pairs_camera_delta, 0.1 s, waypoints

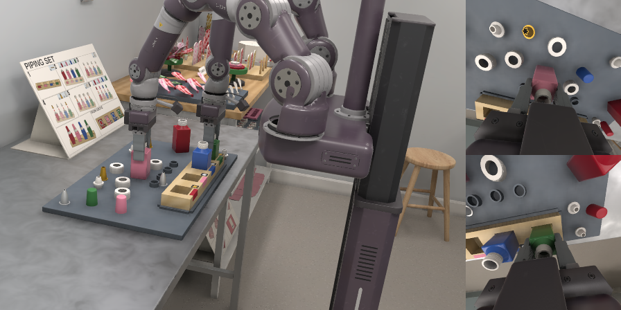R -64 -32 1526, -10 93 35, 23 -32 92, 43. L -243 -6 1420, -9 94 34, 11 -33 94, 43. Base. Camera 596, 10 -93 -35

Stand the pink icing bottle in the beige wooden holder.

R: position x=+0 y=-1 z=+0 rotation rx=-0.2 ry=-0.4 rz=-0.1 grip=+19 | L: position x=-1 y=+0 z=+0 rotation rx=+0.2 ry=+0.1 rz=-0.2 grip=-3 | base forward=+0 left=+0 turn_left=+0.0
